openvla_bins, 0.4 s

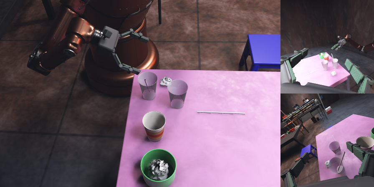R 14 -144 1148, 91 34 22, -22 87 -44, 138. L 249 -496 1238, -47 74 -48, -76 -6 64, 138. Camera 1543, -8 -64 -76

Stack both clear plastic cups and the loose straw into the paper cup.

174 125 140 148 110 150 255 128 128 128 128 128 128 255
